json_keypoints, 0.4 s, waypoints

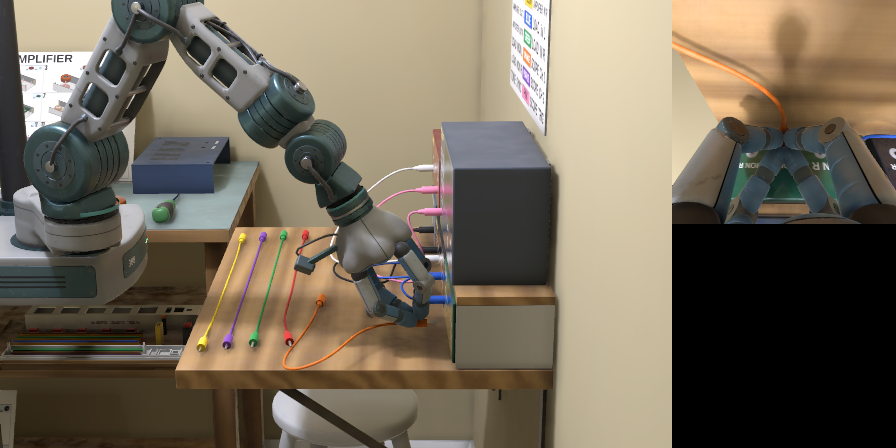R 617 -258 48, 50 1 -87, 60 72 35, 4, tips 0 -14 155, 13 0 155, 0 10 153, -10 0 153. Base. Camera 567 -1697 604, -4 96 -29, 100 3 -2
{"arm": {"points": [556.7, -258.2, 151.6, 609.4, -266.3, 43.4, 624.1, -248.7, 52.0], "thumb": [0.0, -13.8, 154.8], "index": [13.3, 0.0, 154.8], "middle": [0.0, 9.6, 152.9], "ring": [-10.0, 0.0, 152.7]}, "base": [0.0, 0.0, 0.000]}

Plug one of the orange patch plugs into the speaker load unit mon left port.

{"arm": {"points": [558.9, -258.1, 151.5, 613.0, -264.6, 44.1, 625.0, -250.2, 51.1], "thumb": [0.0, -6.8, 151.5], "index": [1.0, 0.0, 147.7], "middle": [0.0, 1.6, 148.3], "ring": [-2.0, 0.0, 148.2]}, "base": [0.1, 0.0, 0.000]}
